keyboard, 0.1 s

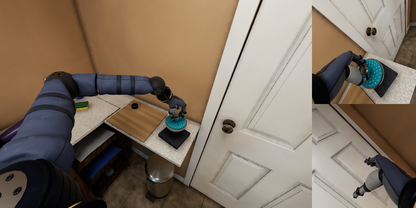R 588 122 89, 35 -2 94, 92 -18 -35, 96, tips 15 -12 123, 21 106 124, 4 106 125, -13 107 122, -28 104 102. L 102 448 471, 0 100 0, -92 0 -40, 20, tips 15 -30 124, 24 -65 125, 6 -65 125, -10 -42 57, -22 -41 51. Base. Head 33 38. Camera 596, 0 61 79, 100 0 0

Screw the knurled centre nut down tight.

L> e8 x15 ring -1 -1 -1
